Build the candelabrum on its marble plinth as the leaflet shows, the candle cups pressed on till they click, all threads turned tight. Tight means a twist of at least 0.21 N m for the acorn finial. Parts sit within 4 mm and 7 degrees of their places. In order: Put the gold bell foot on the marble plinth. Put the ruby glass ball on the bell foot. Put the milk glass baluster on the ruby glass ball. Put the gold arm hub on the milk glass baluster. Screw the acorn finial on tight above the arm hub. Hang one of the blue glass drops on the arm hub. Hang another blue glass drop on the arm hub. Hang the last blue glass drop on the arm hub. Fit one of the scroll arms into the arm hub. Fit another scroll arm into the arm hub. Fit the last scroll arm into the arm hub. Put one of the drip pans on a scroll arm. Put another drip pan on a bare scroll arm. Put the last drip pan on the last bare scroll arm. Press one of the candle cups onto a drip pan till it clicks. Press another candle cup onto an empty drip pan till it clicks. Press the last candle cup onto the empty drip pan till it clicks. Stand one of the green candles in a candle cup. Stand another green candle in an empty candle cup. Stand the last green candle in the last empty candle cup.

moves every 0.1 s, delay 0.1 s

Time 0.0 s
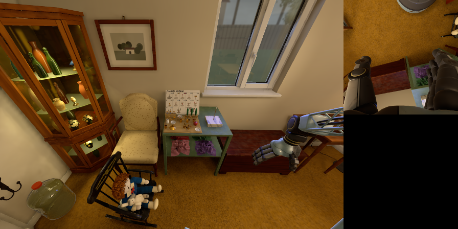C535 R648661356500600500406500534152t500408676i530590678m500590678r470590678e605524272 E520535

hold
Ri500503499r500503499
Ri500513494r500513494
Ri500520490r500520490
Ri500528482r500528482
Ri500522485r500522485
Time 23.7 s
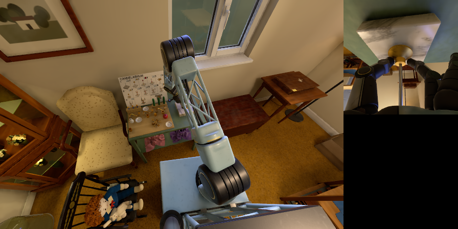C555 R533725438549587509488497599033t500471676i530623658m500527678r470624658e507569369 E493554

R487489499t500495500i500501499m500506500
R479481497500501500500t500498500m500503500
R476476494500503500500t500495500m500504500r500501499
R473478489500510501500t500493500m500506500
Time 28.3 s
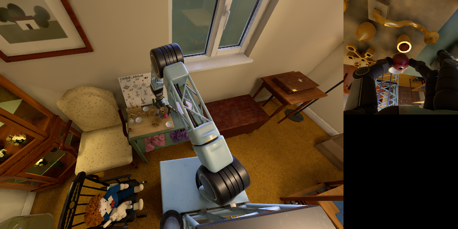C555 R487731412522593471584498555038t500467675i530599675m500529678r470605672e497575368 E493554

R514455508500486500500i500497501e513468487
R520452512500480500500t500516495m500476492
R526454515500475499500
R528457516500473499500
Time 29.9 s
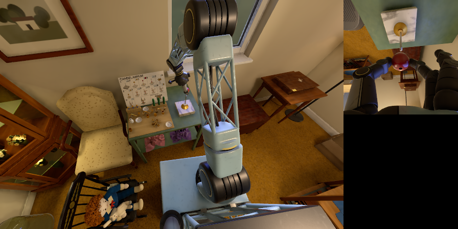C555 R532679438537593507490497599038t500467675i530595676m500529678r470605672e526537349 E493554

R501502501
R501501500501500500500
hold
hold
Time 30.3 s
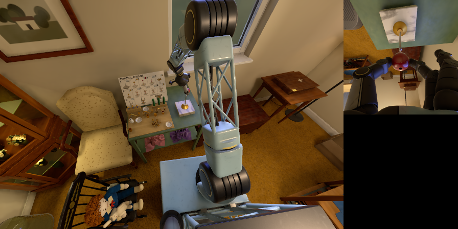C555 R533680438537593507489496599038t500467675i530595676m500529678r470605672e527538351 E493554

hold
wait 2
R500503500
R500507500
R500510500
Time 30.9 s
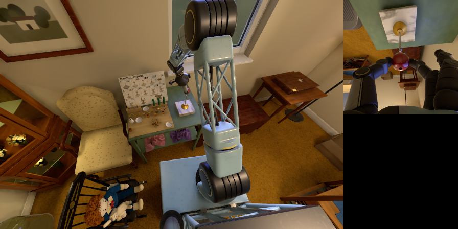C555 R533681439537593507490496599038t500467675i530595676m500529678r470605672e527538351 E493554

R500510499
R501508499
R500505500
R500504500
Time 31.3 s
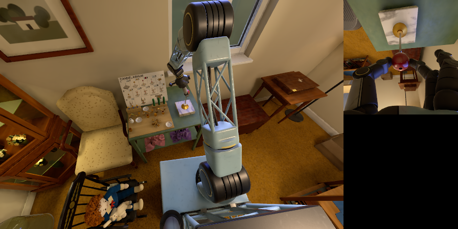C555 R533685438537593507490496599038t500467675i530595676m500529678r470605672e526540352 E493554

R500504500
R500503500
R500501500
hold
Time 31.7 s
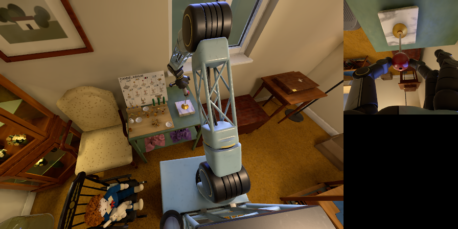C555 R533686438537593507490496599038t500467675i530595676m500529678r470605672e526541353 E493554

hold
R500506500
R500512501
R500511501
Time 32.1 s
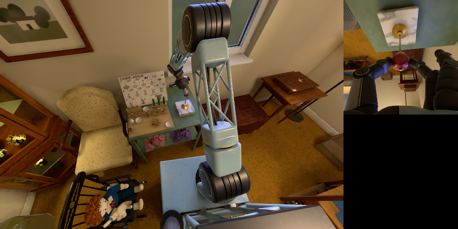C555 R533688439537593507490496599038t500467675i530595676m500529678r470605672e526541354 E493554

hold
hold
hold
hold
R500510500
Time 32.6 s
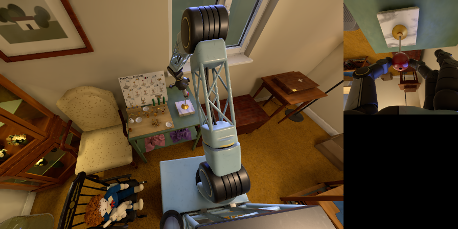C555 R533690439537593507490496599038t500467675i530595676m500529678r470605672e525543355 E493554

R500522500
R500534501
R500537500
R500537500
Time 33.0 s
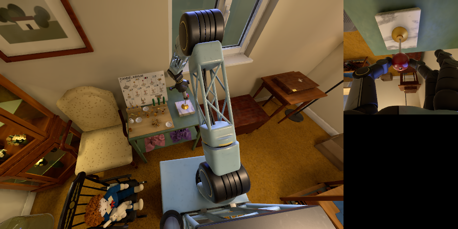C555 R533698439537593507490497599038t500467675i530595676m500529678r470605672e523547359 E493554

R500537500
R500532500
R500525500
R500517500
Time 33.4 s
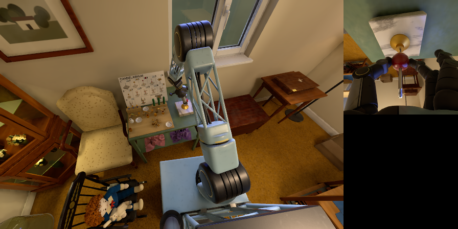C555 R533712439537593507490497599038t500467675i530595676m500529678r470605672e520556365 E493554

R500513500
R500507500
hold
hold
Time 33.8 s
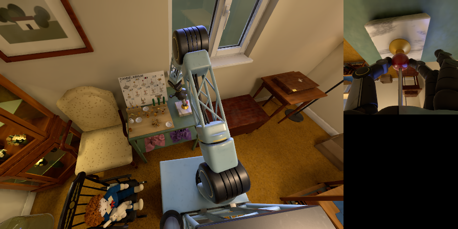C555 R533718439537593507490496599038t500467675i530595676m500528678r470605672e518560367 E493554

R500501500t500513497m500482495r500502499
Rt500504499m500494499r500501500
Rt500499500m500501500
hold
Rt500499500
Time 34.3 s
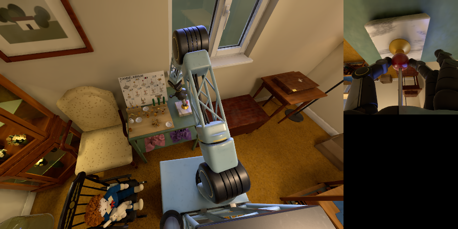C555 R533718439537593507489496599042t500465676i530595676m500530678r470605672e518560367 E493554

Rm500501500
Rt500497500i500502499m500503500r500502499
Rm500504500
Rt500497500m500503500
Rt500499500i500510495m500502500r500507495
Rt500501500i500519489r500510493
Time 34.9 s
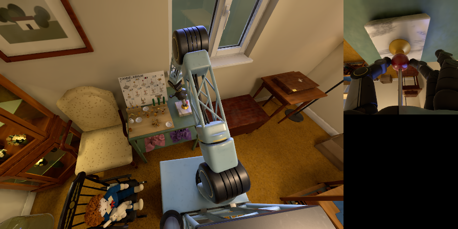C555 R533718439537593507489496599048t500462676i530596675m500534678r470606672e518560367 E493554

Rt500501500i500520488m500501500
Ri500517488r500509493
Ri500511491r500507494
Ri500507494r500508493
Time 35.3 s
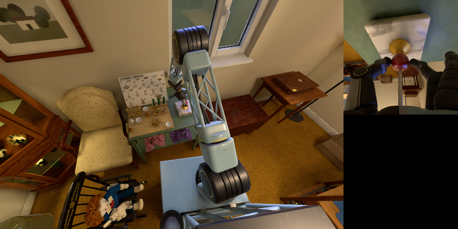C555 R533718439537593507489496599049t500463676i530617664m500535678r470616664e518560367 E493554

Ri500504496r500508493
R495496500t500496500i500503498m500504500r500508493
R487489499t500495500m500505500r500505496
R479481497t500503500m500496500
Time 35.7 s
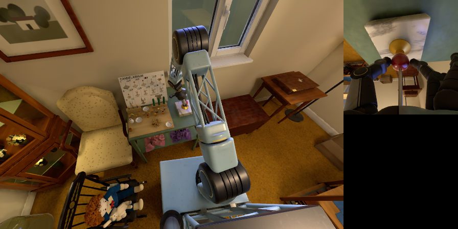C555 R533718439537593507490496599050t500462676i530624657m500535678r470622659e518560367 E493554

R476475496m500495500
R469474492500498501500t500504500e496483485
R458477487499496501500t500504500m500495500
R447482482499493502500t500501500m500499500
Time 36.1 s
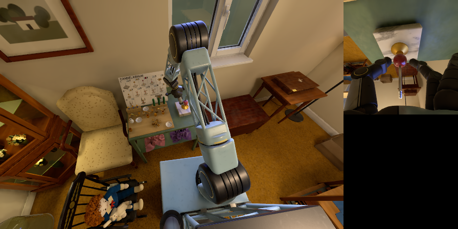C555 R523709437537593508489496599046t500464676i530625657m500533678r470625657e516554362 E493554

R441488480499490502500t500505499i500498502m500492498r500498502
R441493479499487503500t500501500i500499500m500499500r500500499
R442495479499486503500
R442496479499486504500t500506499i500499501m500493498r500498501
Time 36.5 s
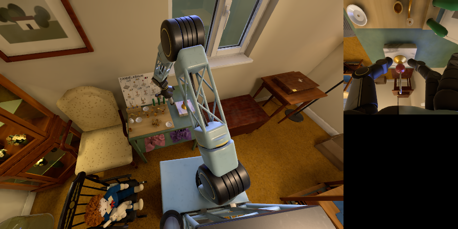C555 R500703430533594512476496597038t500467675i530624658m500528677r470624657e509549355 E493554

R441498479498485504500t500500501i500504497m500501501r500503497e488497491
R442500480498485503500t500501500m500498500e488500494
R442500480498486503500t500499501m500504502
R442501479498486504500i500503497r500503497
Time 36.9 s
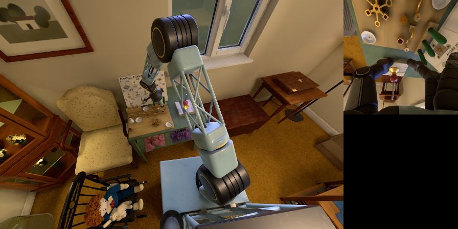C555 R477702421526595516456497590035t500468676i530622659m500527677r470620661e502547351 E493554

R441501479498486504500r500503497
R443503480498485503500i500503497m500501500
R442504480498485503500r500503497
R442505480497485503500r500506495
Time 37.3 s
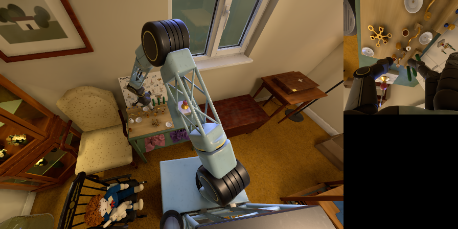C555 R453703413518597518440497580038t500468676i530622659m500529678r470619662e495549348 E493554

R443507480497486504500
R442511481497487503500
R442515480498488503500e478522504
R447522482499490502500e476526504
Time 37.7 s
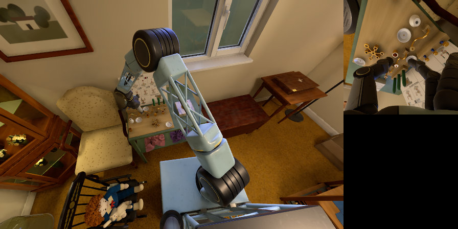C555 R429706405511598517425497566038t500468676i530622659m500529678r470624658e488555348 E493554

R457528485499493502500
R471529490
R485524494
R495516498
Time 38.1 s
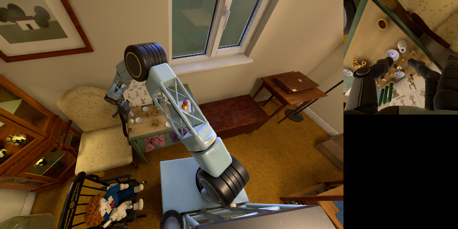C555 R411716399508598516419497558038t500468676i530622659m500529678r470625657e478566350 E493554

R500509500
hold
R501501500
hold
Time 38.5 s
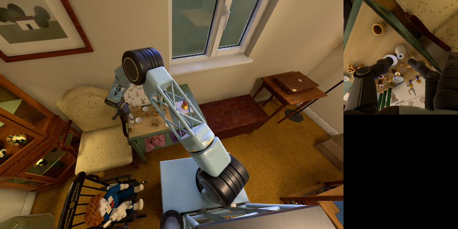C555 R410721399508598516419497558038t500468676i530622659m500529678r470625657e476569351 E493554

hold
hold
hold
R500509501
R500518502t500502500i500503497m500498500
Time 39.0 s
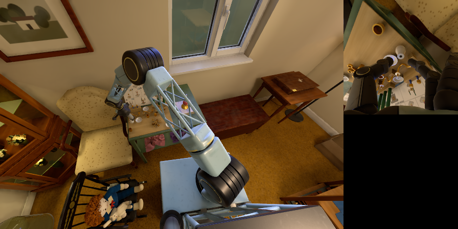C555 R410721399507598516419496558038t500468676i530622659m500529678r470625657e476569351 E493554

R500522501t500506500m500495500
R500517501t500509500m500495500
R500509499t500505500i500503497m500495500
Rt500505500m500495500
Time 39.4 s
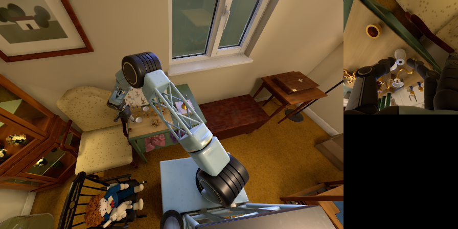C555 R410729399508598516419497558028t500474676i530621660m500525678r470625657e473574352 E493554

R500500500t500504500m500495500
Rt500505499i500503498m500493498r500499501
Rt500501500i500504496m500499500r500500499
Rt500501500m500499500
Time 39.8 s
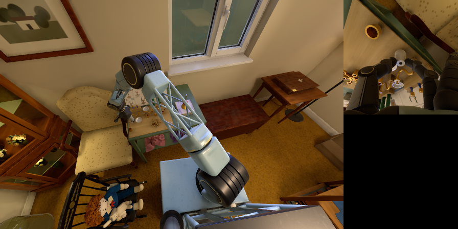C555 R410729399507598516419497558018t500478676i530622659m500520678r470624657e473575352 E493554

Rt500507498i500499501m500490497r500499501
Rt500513495i500493506m500480492r500497502
Rt500516493m500475489r500494504
Rt500514494i500492506m500478490r500492507
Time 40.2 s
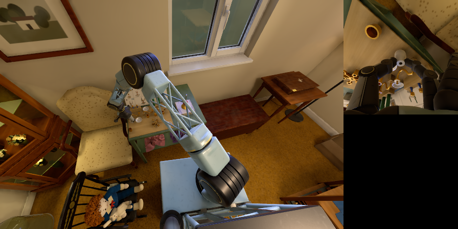C555 R410729399507598516419497558015t500479675i530620661m500518677r470619662e473575352 E493554

Rt500514495i500492506m500479491r500492506
Rt500513495i500492506r500492505
Ri500492505m500480492r500492505
Ri500492505r500492505
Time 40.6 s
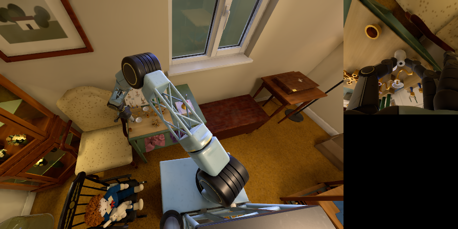C555 R410729399507598516419497558015t500480675i530611668m500518677r470609669e473575352 E493554

Ri500492505r500492505
R501496500t500512496i500492505r500492505
R502488500r500494503
R509478503i500497501
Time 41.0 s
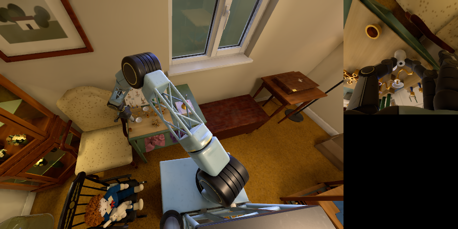C555 R410728399508598516419497558015t500480675i530602674m500518677r470600674e473575352 E493554

R522469507i500499500m500481492
R536464512i500499500r500498500
R547463515500501500500i500497501m500482493r500498501
R553465517500502500500
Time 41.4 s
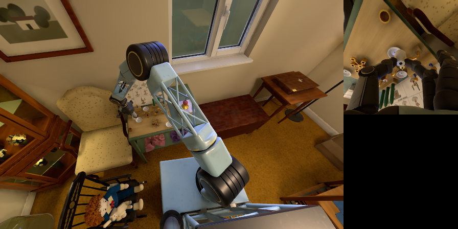C555 R420716402507598517419496558015t500480675i530599675m500518677r470596676e481565351 E493554

R555467518499503499500t500511496i500496501r500498501e544469503
R556468518
R557470519499503499500r500499500
R557470518m500483493
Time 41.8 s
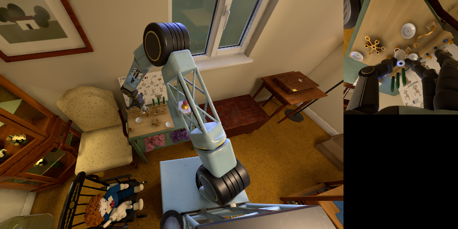C555 R442703409508598516421496561015t500480675i530594676m500518678r470594677e497551351 E493554

R557471518500503500500
R558472518500503500500
R558473519499503499500
R558473519499503499500
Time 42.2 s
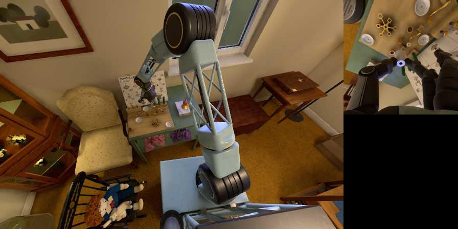C555 R465691416508598516423496564015t500480675i530594676m500518678r470594676e514541349 E493554

R558473519
R559474519500503500500e540484493
R559475518500503500500
R559476519500503500500
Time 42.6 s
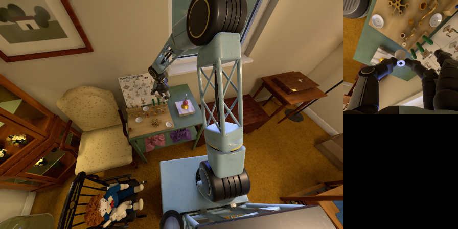C555 R489681424509598516425496566015t500480675i530594676m500518678r470594676e529534346 E493554

R559476519499503499500
R559477519
R560479520500502500500
R558484519500502500500
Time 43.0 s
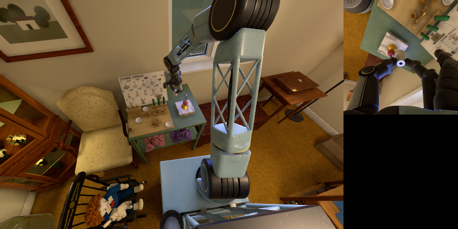C555 R512672431509598515427497569015t500480675i530594676m500518678r470594676e543529342 E493554

R553490517
R540499514
R525507508
R511510503
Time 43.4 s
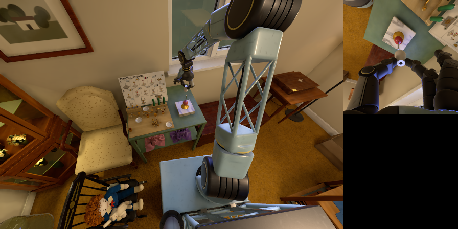C555 R532669438509599514428497570015t500480675i530594676m500518678r470594676e553529341 E493554

R503507500
R500503500
hold
hold
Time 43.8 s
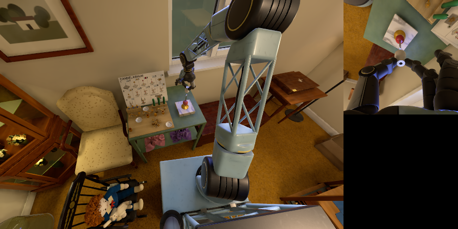C555 R533672438510598514428497570015t500480675i530594676m500518678r470594676e554530343 E493554

hold
R500500500
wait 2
R500504501
R500509501
R500514501
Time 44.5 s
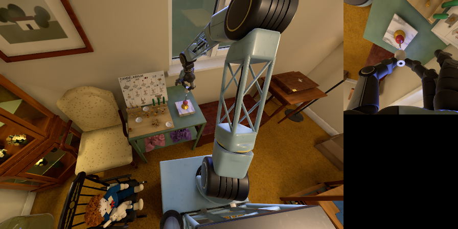C555 R533673439510598515428497570015t500480675i530594676m500518678r470594676e554530344 E493554

R501516500e502507508
R501514499e503506507
R501510500
R499506500
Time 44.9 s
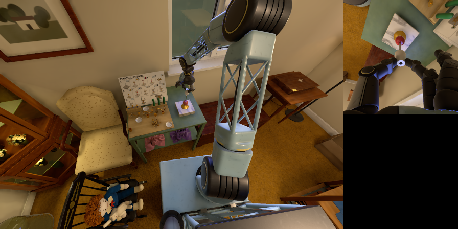C555 R534679438510598514429497570015t500480675i530594676m500518678r470594676e554533347 E493554

R499504500
R500504500
R501505500
hold
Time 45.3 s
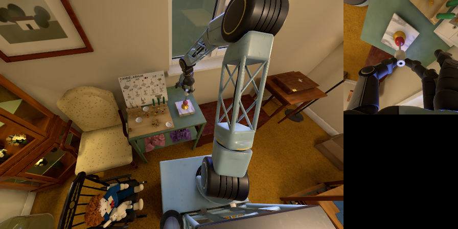C555 R533681439510598514428497570015t500480675i530594676m500518678r470594676e554534348 E493554

hold
hold
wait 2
R500506500
R500512500
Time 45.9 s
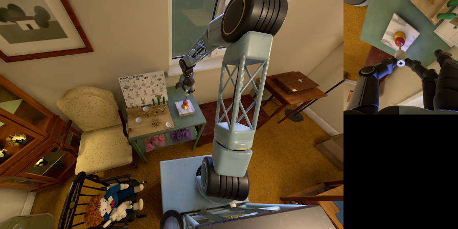C555 R534681438510598514428497570015t500480675i530594676m500518678r470594676e554534348 E493554

R500511500
hold
hold
hold
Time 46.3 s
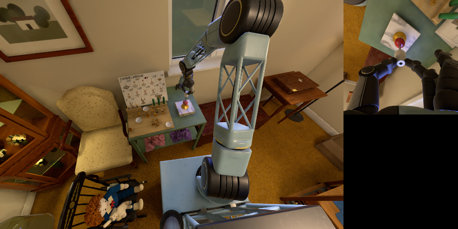C555 R534685439510598514428497570015t500480675i530594676m500518678r470594676e554536350 E493555

hold
R500509500
R500520499
R500529500
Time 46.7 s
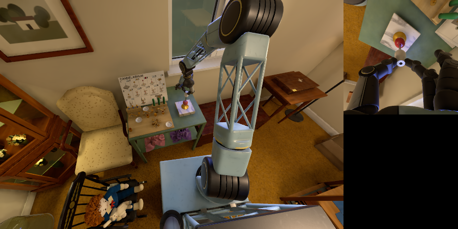C555 R533685439510598515428497570015t500480675i530594676m500518678r470594676e553536351 E493554

R500530500
R500525500
R500521500
R500515500
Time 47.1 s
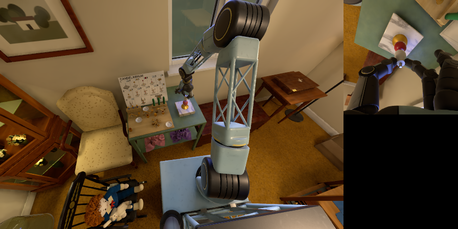C555 R534697438510598514429497570015t500480675i530594676m500518677r470594676e551542357 E493554

R500511500
R500506500
hold
hold
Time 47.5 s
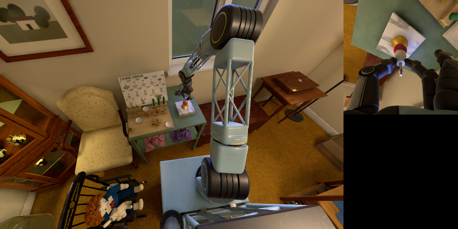C555 R534702438510598514428497570015t500480675i530594676m500518677r470594676e550544359 E493554

Rt500508497m500487495
Rt500503499m500495499
Rt500499500m500501500
hold
Rt500499500m500501500
Rt500499500m500501500
Rt500497500i500502499m500503500r500502499
Rt500497500m500503500
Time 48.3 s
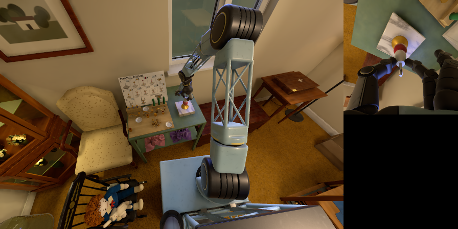C555 R533702438510598515428497570019t500477676i530594676m500520678r470595676e550544359 E493554

hold
Ri500510495r500510495
Ri500519490m500501500r500519489
Ri500518490r500520488
Ri500517488r500518488
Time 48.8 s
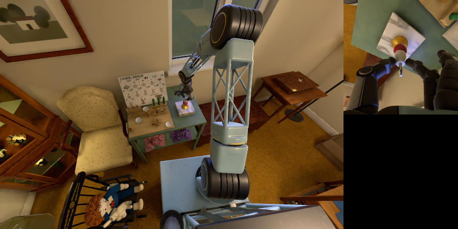C555 R534702438510598515428497570025t500475676i530604671m500523678r470604671e550544359 E493554

Ri500512491m500501500r500512491
Ri500509493r500507494
Ri500505496
R497496497t500496500m500504500r500503497
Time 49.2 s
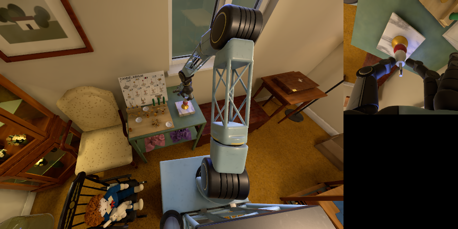C555 R534702438510598515428497570026t500475676i530623659m500524678r470622659e550544359 E493554

R491489491t500494500m500506500r500505496
R484481485t500496500m500503500
R481475483500499500500t500495500m500505500r500503497
R475480481500493500500t500493500m500506500
